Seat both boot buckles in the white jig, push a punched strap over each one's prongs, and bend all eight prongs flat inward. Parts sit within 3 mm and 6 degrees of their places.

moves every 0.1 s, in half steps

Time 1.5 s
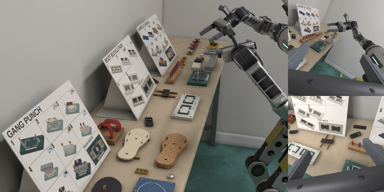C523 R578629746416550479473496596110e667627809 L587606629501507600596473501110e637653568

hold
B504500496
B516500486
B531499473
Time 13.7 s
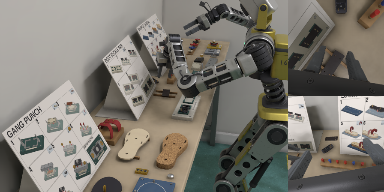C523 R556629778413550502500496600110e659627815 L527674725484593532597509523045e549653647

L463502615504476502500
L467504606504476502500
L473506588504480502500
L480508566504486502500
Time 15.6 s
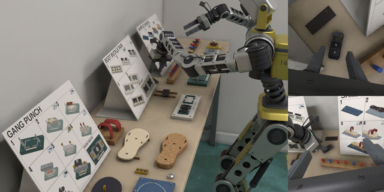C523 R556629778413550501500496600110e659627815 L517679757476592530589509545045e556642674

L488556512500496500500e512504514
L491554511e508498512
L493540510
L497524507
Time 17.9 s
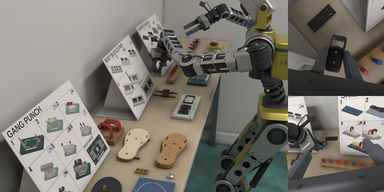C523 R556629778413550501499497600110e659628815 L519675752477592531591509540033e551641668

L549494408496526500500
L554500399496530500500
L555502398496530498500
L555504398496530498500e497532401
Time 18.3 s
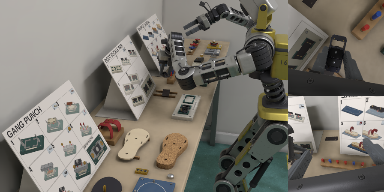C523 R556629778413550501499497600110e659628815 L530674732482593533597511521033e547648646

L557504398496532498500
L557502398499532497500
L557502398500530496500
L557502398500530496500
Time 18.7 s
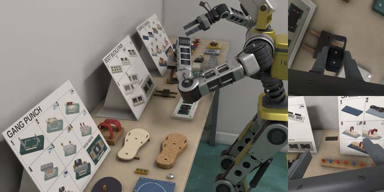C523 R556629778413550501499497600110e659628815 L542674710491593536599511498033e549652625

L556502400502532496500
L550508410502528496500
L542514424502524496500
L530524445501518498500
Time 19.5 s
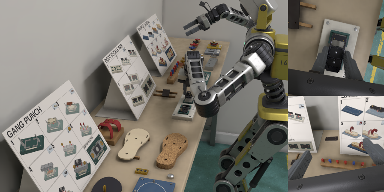C523 R556629778413550501500497600110e659627815 L555682686502592538596508474033e561654597

L500516500
L500508500
hold
hold
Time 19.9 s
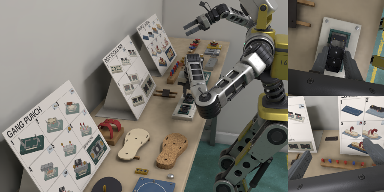C523 R556629778413550501500496600110e659627815 L555684686502592538596509474033e562655597

hold
L500502504
L501506507
L501510507
L502512505
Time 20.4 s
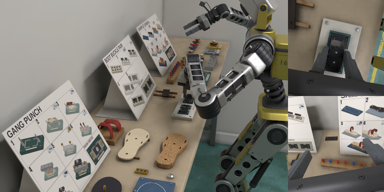C523 R556629778413550501500496600110e659627815 L555686688502592538596509474033e562656598

L501512503
L500510500
hold
hold
hold
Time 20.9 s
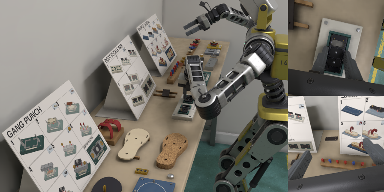C523 R556629778413550501500496600110e659627815 L556687688502592538596509474033e562656598

R498502504
R493504510496504498500
R489510519490508498500e494514499
R484516526486510496500e487532499
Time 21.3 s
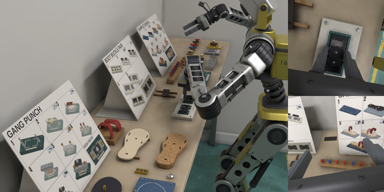C523 R555630780414550502502500600110e659628815 L556687688502592538596509474033e562656598

R478524532483512495500e479542498
R471530536482514492500e468542497
R467542531478514490500e461546494
R459550524475512487500e453546493
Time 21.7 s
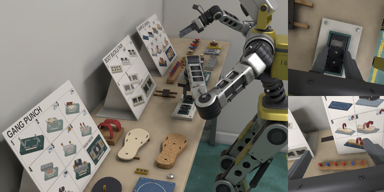C523 R550635786416555503511511599110e652638815 L556687688502592538596509474033e562656598

R451558512477510483500
R445564496478506480500
R441566481481504479500e422534484
R438562467486500477500e416520483
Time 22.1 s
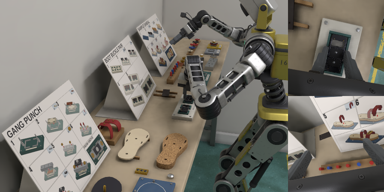C523 R539648787424565497519526595110e638647812 L556687688502592538596509474033e562656598

R439558454493498475500e409512478
R441554446498496475500e408504475
R445546441504494476500e410494472
R450536444510494478500e412482471
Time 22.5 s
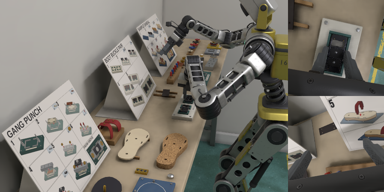C523 R525661775440579493522525594110e618648806 L556687688502592538596509474033e562656598

R455528448513494480500e419476469
R463520455516494483500e428472469
R468512462517496486500e438470471
R474506474518498488500e450470474
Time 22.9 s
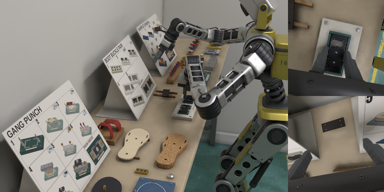C523 R518666766450587499521513597110e602642800 L556687688502592538596509474033e562656598

R479504482517498492500e461474479
R486500487511498494500e472480484
R492500492508500497500e481490488
R495500496e492494494
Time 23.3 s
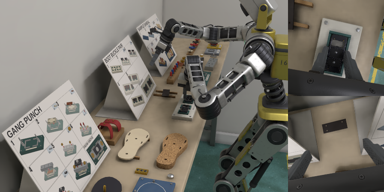C523 R514666762455589509520500598110e596638796 L556687688502592538596509474033e562656598

hold
hold
L500500500
hold
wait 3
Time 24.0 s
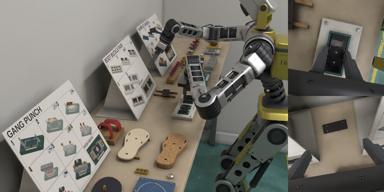C523 R513666762455589509520500598110e596637796 L556687688502592538596509474033e562656598

L500500500500500500511
R500500500501500498500
hold
hold
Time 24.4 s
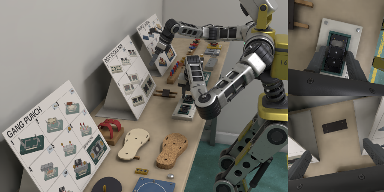C523 R513666762456589509520500598110e595637795 L556687688502592538596509474044e562656598

R497504501500500500487
R488514503 L500496500
R476528505 L500484500
R462546507500498500500 L498466499
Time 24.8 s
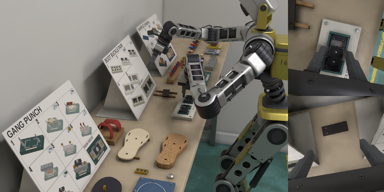C523 R510670763456589509520500598097e595638794 L556684688502592538596508474044e562656598

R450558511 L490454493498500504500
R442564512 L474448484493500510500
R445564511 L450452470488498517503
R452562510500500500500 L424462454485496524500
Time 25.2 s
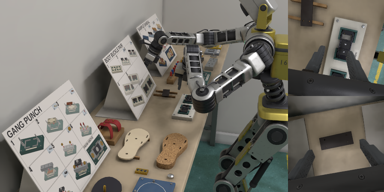C523 R498684765456589509520500598097e590642788 L548674683493594533595516474047e558650599

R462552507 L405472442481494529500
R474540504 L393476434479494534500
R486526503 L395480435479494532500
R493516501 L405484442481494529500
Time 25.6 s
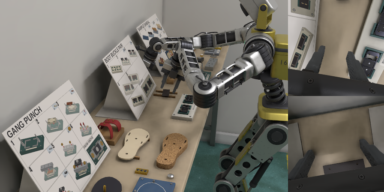C523 R493692766456589509520500598097e587644782 L526669669470594518591534475047e558643594

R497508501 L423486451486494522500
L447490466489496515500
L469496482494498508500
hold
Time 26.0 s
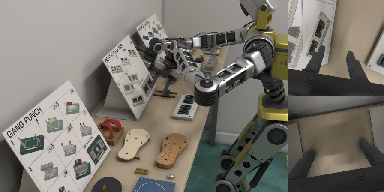C523 R493692766456589509519500598097e587644782 L517667663461592511588540474047e558640592

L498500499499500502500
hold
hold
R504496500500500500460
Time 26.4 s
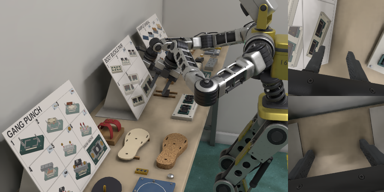C523 R493692766456589509519500598097e587644782 L516667663461591511588541474047e558640592

R512488498498504499460
R529474493492514499460 L500500500
R547462488486528496481
R563456486481542494500
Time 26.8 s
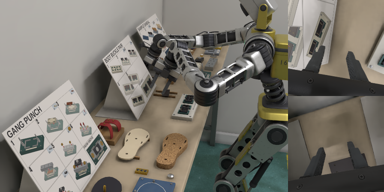C523 R501686764459591509533506594048e589644786 L516667663461591511588541474047e558640592

R571456483477554492500
R565468487476562490500
R547482492477564488500
R524500500479566484500
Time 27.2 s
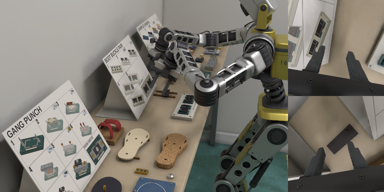C523 R513680762469595509571517568048e593645789 L516667663461591511588541474047e558640592

R507512505481568483500
R499518508484568482500
R498520510488568482500
R496520509490568483500
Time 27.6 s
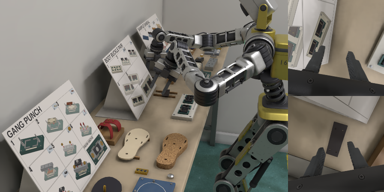C523 R512684764487599510597510523048e587645782 L516667663461591511588541474047e558640592

R496520509494568484500
R494522508497558486500
R494526508498546488500
R496530505501528494500
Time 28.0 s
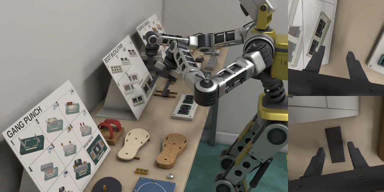C523 R512688766500600509599501486048e582643774 L516667663461591511588541474047e558640592

R497528503501514498500
R499522502
R500512500
hold
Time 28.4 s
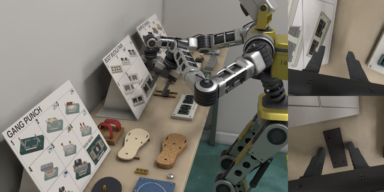C523 R511693766502600510598500480048e581644772 L516667663461591511588541474047e558640592

hold
R500504500500500500460
R500504500500500500460
R500504500500500500460
R498504499500500500490
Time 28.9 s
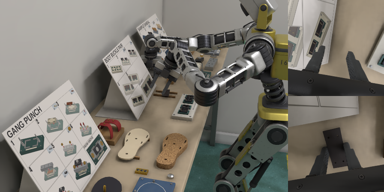C523 R511693766502600510598500480033e581644772 L516667663461591511588541474047e558640592

R498500499500500500490 L495496502
R498494499500500500490 L488490503
R500480500 L475480507
R500462500 L463466510501500503500
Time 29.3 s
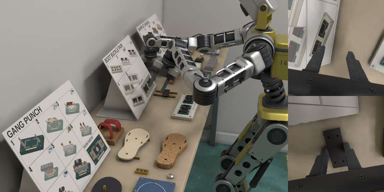C523 R511691766502600510598500480033e581643772 L513665664461591511588541474047e557639593

R499444502 L454458515
R500428500 L450456515
R502420494 L456462511
R506422487499500502500 L470474509501500503500
